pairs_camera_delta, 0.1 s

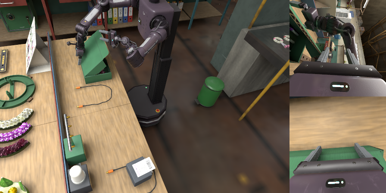R -569 -318 1658, -34 67 66, -36 -74 57, 110. L -342 -482 1521, -95 -29 12, 9 -64 -77, 56. Base. Camera 1187, 9 -64 -76

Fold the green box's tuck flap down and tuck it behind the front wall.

R: position x=+0 y=+0 z=+0 rotation rx=+0.1 ry=+0.0 rz=+0.0 | L: position x=+5 y=+3 z=+2 rotation rx=-2.4 ry=-1.4 rz=+5.8 grip=+1 | base forward=+0 left=+0 turn_left=+0.0
